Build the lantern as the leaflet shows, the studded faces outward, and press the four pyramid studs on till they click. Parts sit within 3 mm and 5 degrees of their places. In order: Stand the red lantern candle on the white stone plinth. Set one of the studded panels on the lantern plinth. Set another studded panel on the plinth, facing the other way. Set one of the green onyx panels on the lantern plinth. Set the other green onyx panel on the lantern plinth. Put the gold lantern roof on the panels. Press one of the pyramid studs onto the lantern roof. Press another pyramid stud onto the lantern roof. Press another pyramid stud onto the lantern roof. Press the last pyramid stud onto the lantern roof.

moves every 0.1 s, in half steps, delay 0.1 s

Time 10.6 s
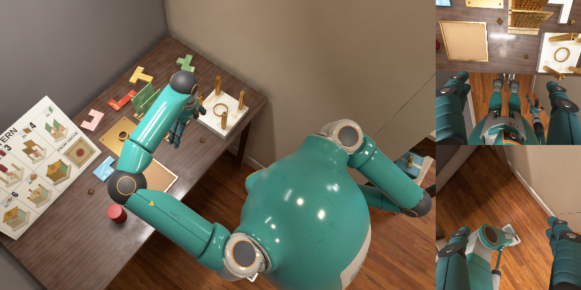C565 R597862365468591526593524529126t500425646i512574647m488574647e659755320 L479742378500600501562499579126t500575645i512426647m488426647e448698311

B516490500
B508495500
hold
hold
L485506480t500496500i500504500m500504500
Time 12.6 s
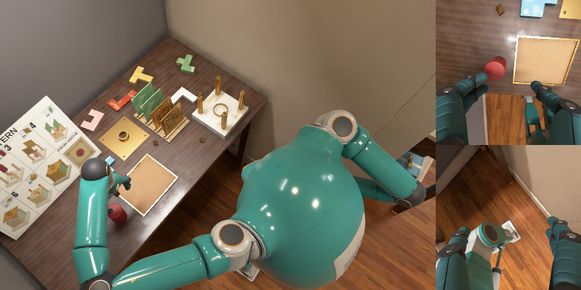C565 R596862369468591526593524529126t500425646i512574647m488574647e658755325 L420770318499600499560502580070t500545645i512458646m488458646e440710247

L478510478
hold
L500500500
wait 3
L501500502
hold
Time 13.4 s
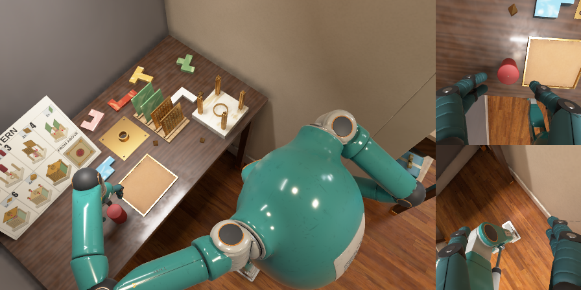C565 R596862369468591526593524529126t500425646i512574647m488574647e658755325 L417772315499600498560502580071t500545645i512457647m488457647e440710245

L499500503
hold
hold
hold
L501516497t500499500i500501500m500501500
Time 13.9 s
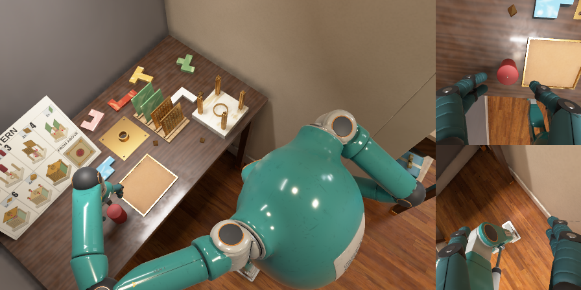C565 R596862369468591526593524529126t500425646i512574647m488574647e658755325 L417772315499600498560502580071t500545645i512457647m488457647e440710245

L503532495t500491500i500507500m500507500
L503542495t500497500i500503500m500503500
L503542495t500491499i500507499m500507499
L501538497t500501500i500501500m500501500
L500534500t500501500i500499500m500499500
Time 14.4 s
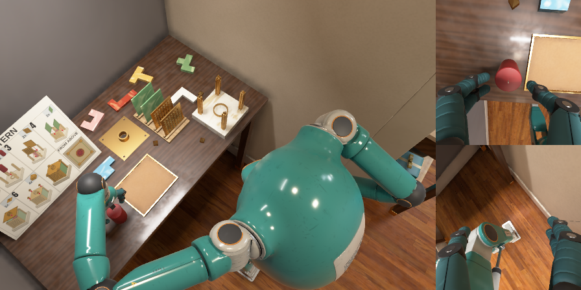C565 R596862369468591526593524529126t500425646i512574647m488574647e658755325 L418782314499600498560502580058t500538645i512462646m488462646e440713245

L500530500i500498500m500498500
L500528500501500502500i500499500m500499500
L500516500
hold
hold
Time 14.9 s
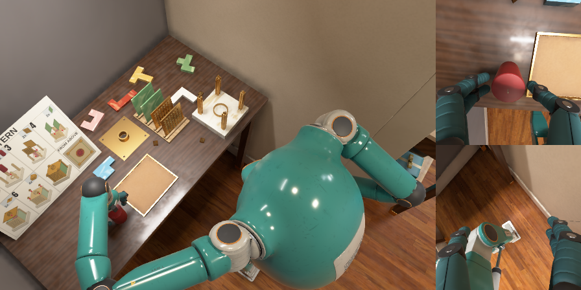C565 R596862369468591526593524529126t500425646i512574647m488574647e658755325 L418787314498600499560502580062t500540645i512461646m488461646e440715245

Lt500496500i500504500m500504500
Lt500495500i500505500m500505500
Lt500495500i500505500m500505500
Lt500495500i500505500m500505500
Lt500495500i500505500m500505500
Lt500495500i500505500m500505500
Lt500501500i500505500m500505500
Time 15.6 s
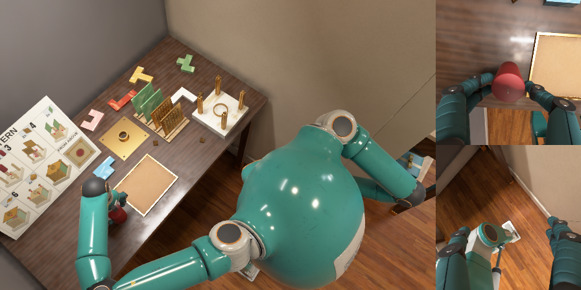C565 R596862369468591526593524529126t500425646i512574647m488574647e658755325 L418787314498600499560502580048t500533645i512468647m488468647e440715245

Lt500501500i500501500m500505500
Lt500494499i500503500m500503500
Lt500486497i500507498m500506498
L500498500t500481495i500511497m500510497
L500482500t500484496
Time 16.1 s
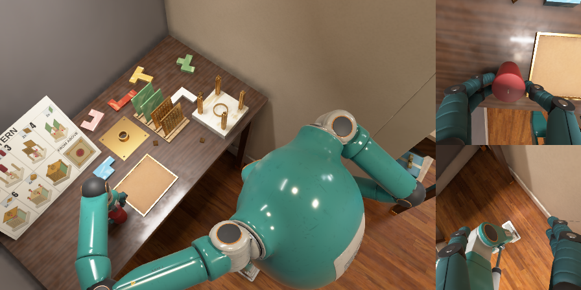C565 R596862369468591526593524529126t500425646i512574647m488574647e658755325 L418787314498600499560502580045t500532645i512470646m488470647e440715245

L500462500t500484496i500512497m500512497
L500440500
L500428500
L500436500
L500456500
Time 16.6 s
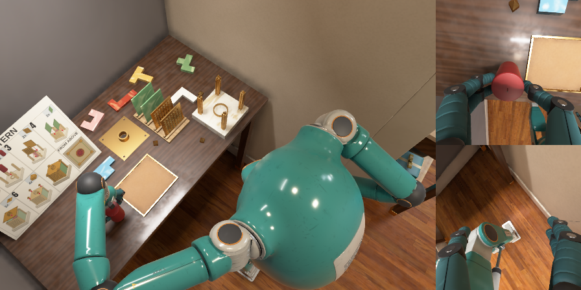C565 R596862369468591526593524529126t500425646i512574647m488574647e658755325 L418774314498600499560502580044t500531645i512470646m488470646e441711244

L500476500
L500492500
hold
hold
L514494519
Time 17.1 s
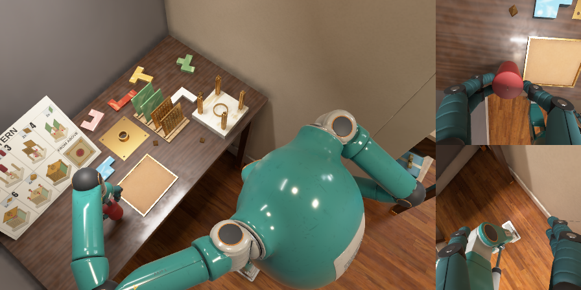C565 R596862369468591526593524529126t500425646i512574647m488574647e658755325 L418770314498600499560502580044t500531645i512470646m488470646e441710244

L532486540e489494531
L552476565
L568470581
L577470589
L578466593
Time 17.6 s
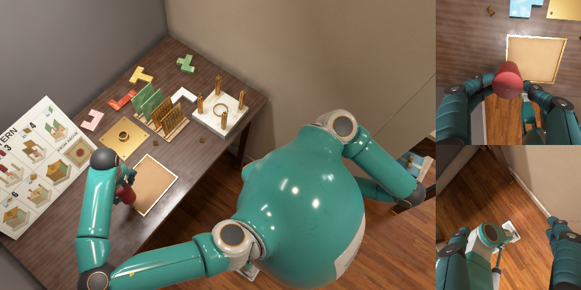C565 R596862369468591526593524529126t500425646i512574647m488574647e658755325 L432764332498600499560502580044t500531645i512470646m488470646e436710259

L578464593e484490600
L578466593e491484604
L578466593e500482611
L578466593e509480615
L578466593500500500500
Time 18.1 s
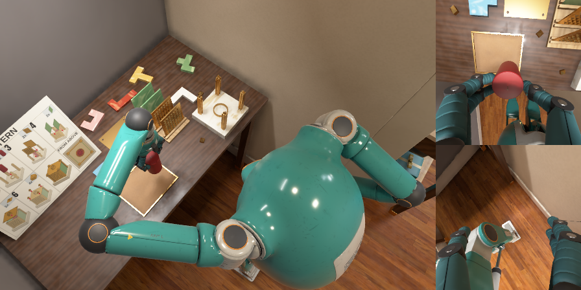C565 R596862369468591526593524529126t500425646i512574647m488574647e658755325 L454754357498600499560502580044t500531645i512470646m488470646e435706287

L578468593
L578468593
L578466593
L578468593
L578468593
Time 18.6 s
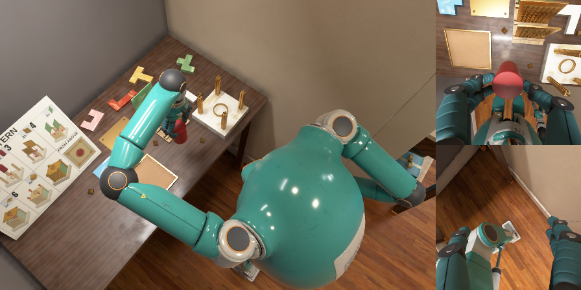C565 R596862369468591526593524529126t500425646i512574647m488574647e658755325 L476745383499600498560502580044t500531645i512470646m488470646e446701317

L578470593
L579474595
L579484596
L581492596
L578500593
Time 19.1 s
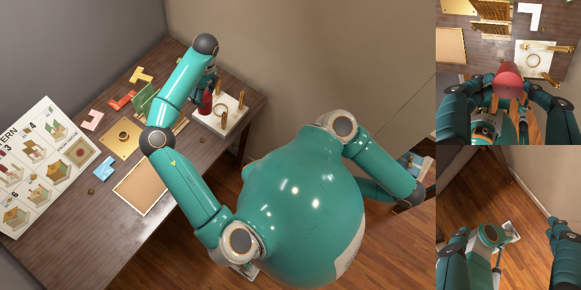C565 R596862369468591526593524529126t500425646i512574647m488574647e658755325 L497740408499600498560502580044t500531645i512470646m488470646e471697342

L572508586
L554520565
L532528542
L512520519
L502506506
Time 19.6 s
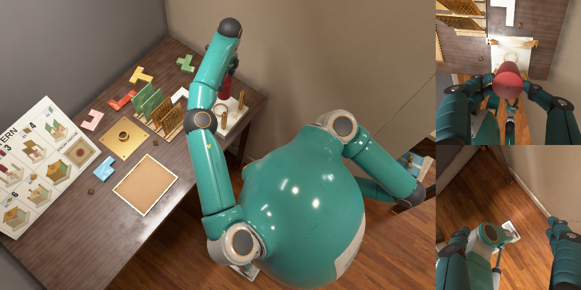C565 R596862369468591526593524529126t500425646i512574647m488574647e658755325 L510745423499600498560502580044t500531645i512470646m488470646e493700353

hold
hold
L494514506
L487532513503500501500
L488552510
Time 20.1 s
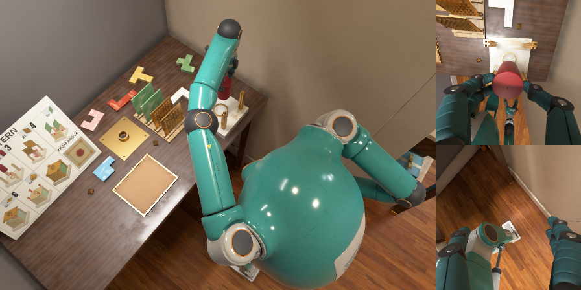C565 R596862369468591526593524529126t500425646i512574647m488574647e658755325 L509748425498600499560502580044t500531645i512470646m488470646e492702354

L493564504
L498572501
L500570500
L500560500
L500548500
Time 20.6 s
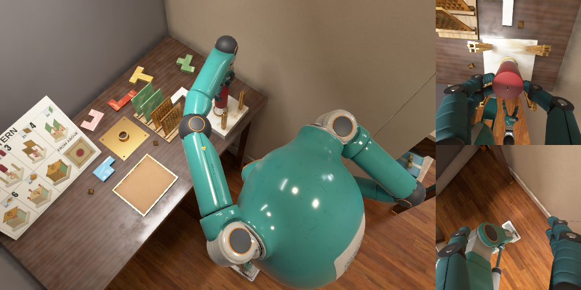C565 R596862369468591526593524529126t500425646i512574647m488574647e658755325 L508766425498600500560501580044t500531645i512470646m488470646e487712354

L500538500
L500530500
L500516500
hold
L500500500
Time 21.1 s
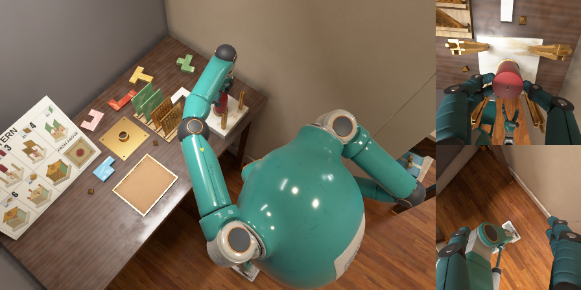C565 R596862369468591526593524529126t500425646i512574647m488574647e658755325 L508773425498600500560501580044t500531645i512470646m488470646e487715355

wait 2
L499502498
L501506497
L499510498
L499510498
L500508500
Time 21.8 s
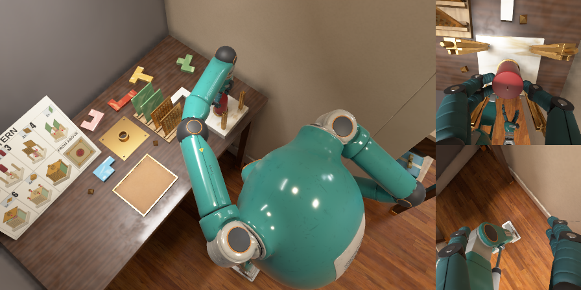C565 R596862369468591526593524529126t500425646i512574647m488574647e658755325 L508775425498600500560501580044t500531645i512470646m488470646e486716354

L500508500
L500508500
L500508500
hold
L500498500
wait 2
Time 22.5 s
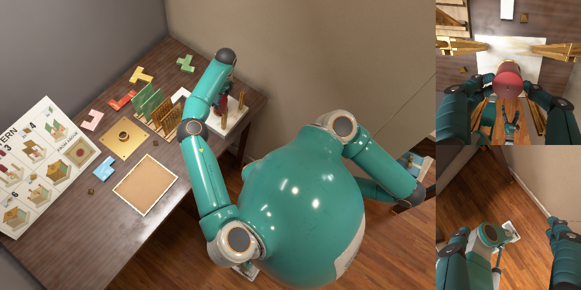C565 R596862369468591526593524529126t500425646i512574647m488574647e658755325 L508777425498600500560501580044t500531645i512470646m488470646e486717354

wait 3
L500500500t500488497i500510498m500510498
Lt500495499i500504499m500504499
Lt500501500i500499500m500499500
L501500502t500502500i500498500m500498500
Lt500503500i500497500m500497500
Lt500504500i500496500m500496500
Lt500506500i500494500m500494500
hold
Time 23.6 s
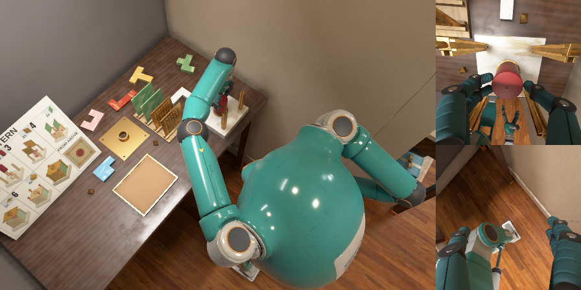C565 R596862369468591526593524529126t500425646i512574647m488574647e658755325 L508777425498600500560501580054t500536645i512465646m488465646e486717355

hold
hold
L500498500
L500482500
L499460498
L496430495500498500500
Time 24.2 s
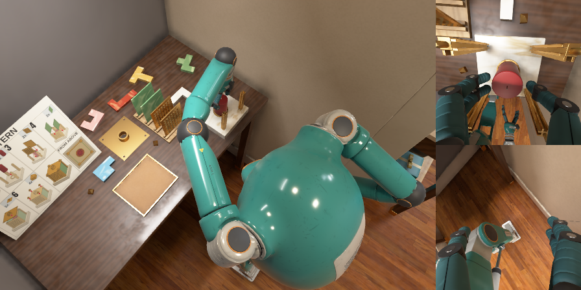C565 R596862369468591526593524529126t500425646i512574647m488574647e658755325 L508774425498600500560501580060t500539645i512462646m488462646e486715354

L491410490499490498500t500497500i500503500m500503500
L473420467499466496500t500488500i500512500m500512500
L451446440496438495500
L438470425494422494500t500488500i500512500m500512500
L433488421491416492500t500499500i500501500m500501500
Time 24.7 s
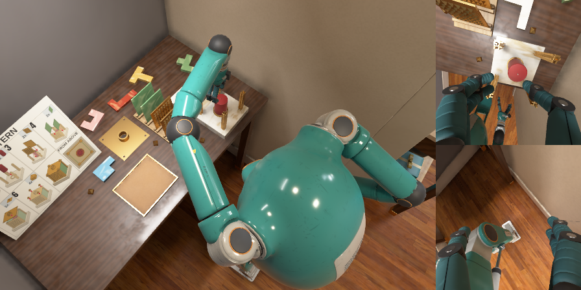C565 R596862369468591526593524529126t500425646i512574647m488574647e658755325 L500755416501600499531501595040t500529645i512472646m488472646e472705346

L434498418491416492500t500494499i500504499m500504499
L434498418490416495500t500496500i500504500m500504500
L434498418486416496500t500494499i500504499m500504499
L432498419484416495500t500499501i500501501m500501501
L435498422484418497500t500499500i500501500m500501500
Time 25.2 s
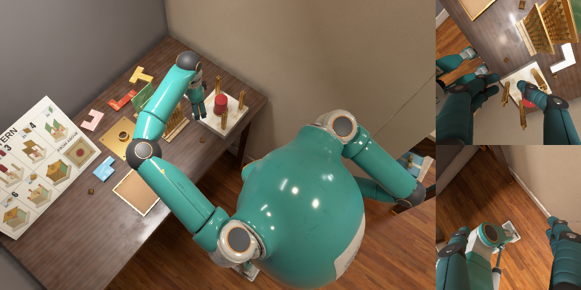C565 R596862369468591526593524529126t500425646i512574647m488574647e658755325 L483754394510599494454509588028t500522645i512477646m488477646e450704325

L441498427485424499500t500493498i500505499m500505499
L454498441487440498500t500499500i500501500m500501500
L468498460489458497500t500495498i500504499m500504499
L483500480494478500500t500504501i500499501m500499501
Lt500503501
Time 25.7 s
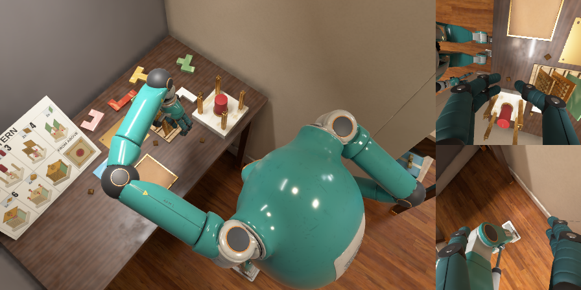C565 R596862369468591526593524529126t500425646i512574647m488574647e658755325 L470754378517598491415519549021t500518644i512480646m488480646e442702312

L498500501
hold
L500500500
hold
B503500497
B515501489
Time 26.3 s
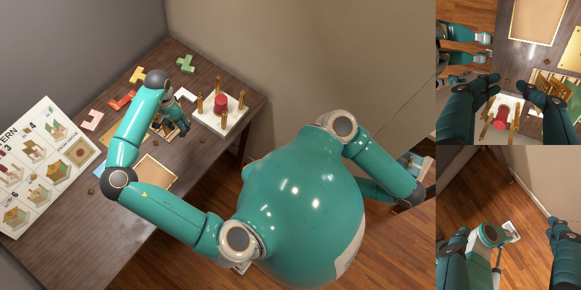C565 R596862369468591526593524529126t500425646i512574647m488574647e657755325 L470754378516598491414519548026t500522645i512479646m488479646e442702312

B531502477
B544503467
B551503462
B550502463
B541502469
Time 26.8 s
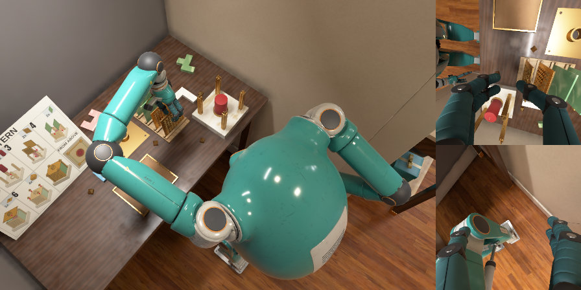C565 R585862378471591529595524519126t500425646i512574647m488574647e640755327 L460754400515598489420519557026t500522645i512479646m488479646e425702340

B525501480
hold
hold
hold
hold
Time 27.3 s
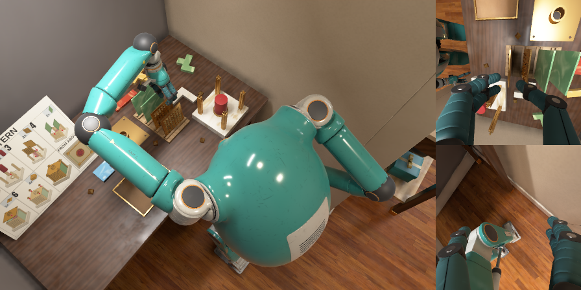C565 R581862382473591531596524515126t500425646i512574647m488574647e636755328 L458753409514598488423519561026t500522645i512479646m488479646e421702348

hold
hold
hold
L502518499
L500540500
